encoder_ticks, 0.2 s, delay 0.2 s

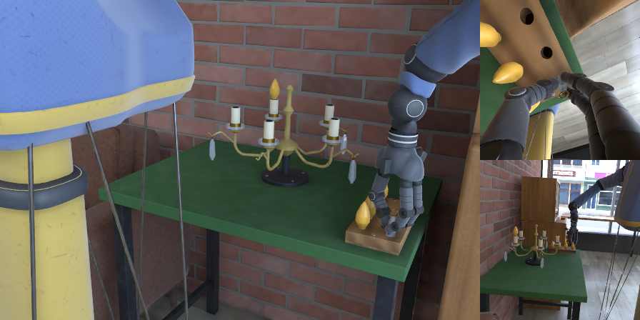R joints 85 77 -122 122 -58 -20 -114, 458 -495 61, -1 0 -100, -44 -90 0, 2, tips 0 -13 177, 15 10 178, -15 13 178. Torso joints 833. Base. Camera -544 -728 520, 80 51 -32, 54 -84 2
3013,2922,659,3432,1387,1826,748,2,0,-13,177,15,10,178,-15,13,178,833,0,0,2048

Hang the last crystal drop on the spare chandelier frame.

3035,2939,678,3455,1345,1838,763,0,0,-9,176,15,7,176,-15,8,176,833,0,0,2048
